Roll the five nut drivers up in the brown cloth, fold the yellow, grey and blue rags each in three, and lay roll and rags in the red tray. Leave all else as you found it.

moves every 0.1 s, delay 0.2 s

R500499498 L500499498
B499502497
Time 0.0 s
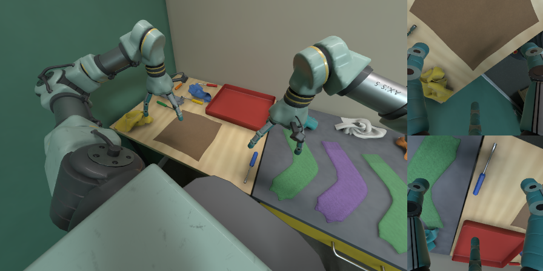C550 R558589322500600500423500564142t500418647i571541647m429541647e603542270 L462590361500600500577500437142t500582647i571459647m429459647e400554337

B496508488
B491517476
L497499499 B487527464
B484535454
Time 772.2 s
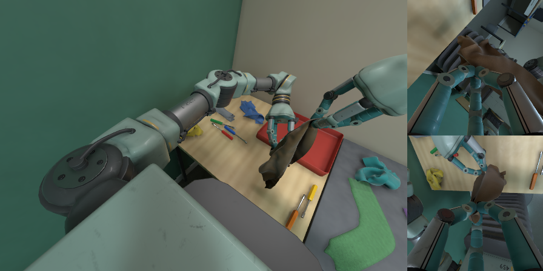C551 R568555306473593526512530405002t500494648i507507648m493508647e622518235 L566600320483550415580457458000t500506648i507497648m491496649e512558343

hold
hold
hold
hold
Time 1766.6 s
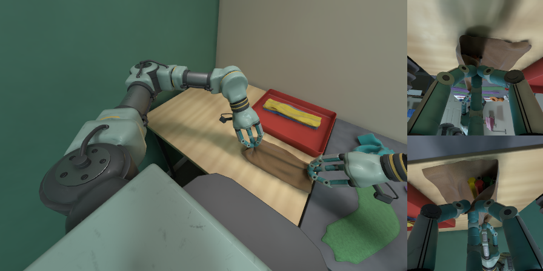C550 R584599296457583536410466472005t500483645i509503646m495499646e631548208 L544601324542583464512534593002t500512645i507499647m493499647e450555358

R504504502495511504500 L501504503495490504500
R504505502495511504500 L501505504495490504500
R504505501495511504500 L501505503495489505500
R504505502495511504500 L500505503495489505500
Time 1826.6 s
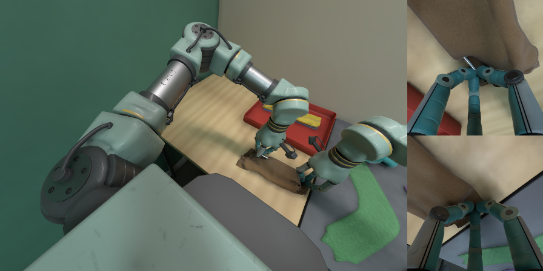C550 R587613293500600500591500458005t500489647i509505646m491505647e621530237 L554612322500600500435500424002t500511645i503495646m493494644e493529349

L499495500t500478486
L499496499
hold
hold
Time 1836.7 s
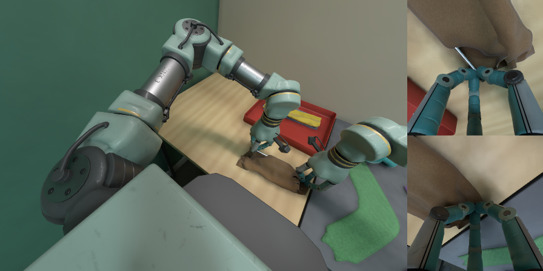C550 R587614294500600500591501458000t500491646i507504646m494503646e621530237 L549610326500600500435500424001t500510644i503495646m493494644e488528351

L496499503
L496499503
L495499503
L495499503t500479487m523516480
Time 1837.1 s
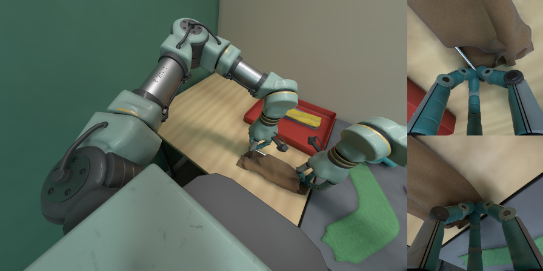C550 R587614294500600501591501458000t500491646i507504646m494503646e621530237 L548610327500600500435500424001t500510644i503495646m493494644e486528352

L495499503t500483490i477516479m519514484
L495499503t500486493i481514484m515511489
L495499503t500490496i486511489m510508493
L496499503t500494497i487508490m509504495
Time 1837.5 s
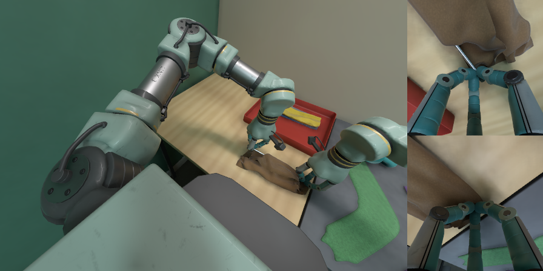C550 R587614294500600501591501458000t500491646i507504646m494503646e621530237 L547610328500600500435500424001t500511644i503496646m493493644e485527352

L496499503t500492496i485509489m510505494
L497499502t500500502i500500501m499498503
L497499502
L498499501t500499502m500499503
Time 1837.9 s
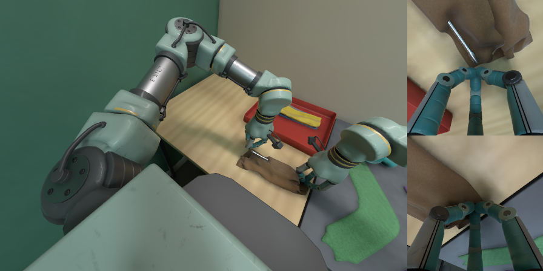C550 R587614294500600500591501458000t500491646i507504646m494503646e621530237 L545610329500600500436500424000t500508644i503498646m493497643e483527353

Lt500496500m503501501
Lt500495500m504502500
Lm505502500
Lt500497498i495504497m504502497
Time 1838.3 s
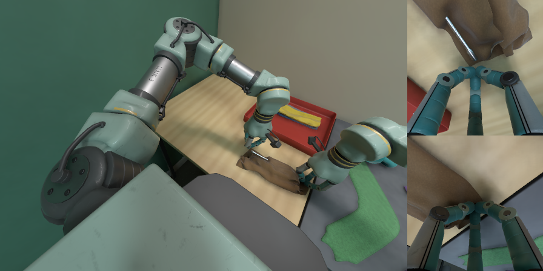C550 R587614294500600500591500458000t500491646i507504646m494503646e621530237 L544610330500600500435500424001t500509647i505496648m491495647e482527353

R500499499500500500500 Lt500495497i493505496m506503496
Lm506503496
Lt500495498i494505496m506503497
hold
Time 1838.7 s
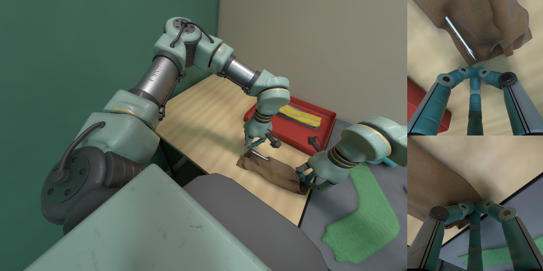C550 R587614294500600500591501458001t500490646i507504646m493504646e621530237 L544610330500600500436500424000t500507647i505496648m492496647e482527353

hold
L500498498
L501498496500499500500t500499498i497503497m503502498
L503498494t500506499i505498498m497498499
L504498493500498500500t500512500i511495499m491495500
L504497493t500512500i512494500m491494500
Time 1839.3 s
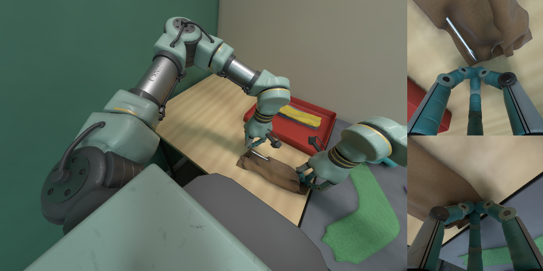C550 R587614294500600500591501458001t500490646i507504646m493504646e621530237 L544610330500600500436500423000t500507647i505496648m492496647e482527353

L503497493500498500500
L503498494t500503500
L503500494
L503501494
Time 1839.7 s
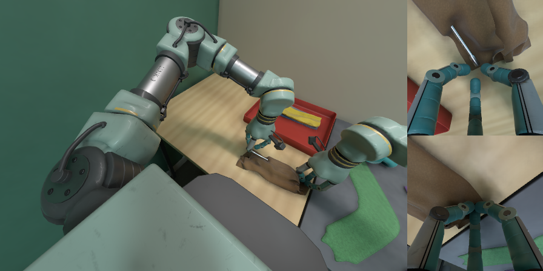C550 R587614294500600500591501458001t500490646i507504646m493504646e621530237 L546609327500600500437500422021t500519646i516491647m484491646e484527352

L503502494
L502502495
L502503496
L501503498
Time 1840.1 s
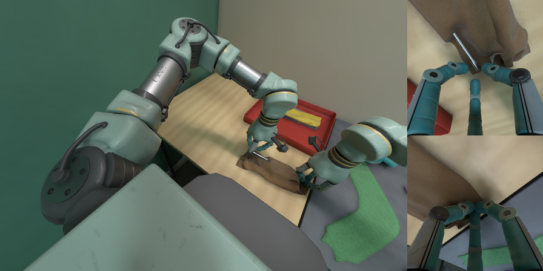C550 R587614294500600500591501458001t500490646i507504646m493504646e621530237 L547610325500600500438500422024t500520647i518489647m483490647e486527351

L500503498
L499504499
L499504499
L499504499
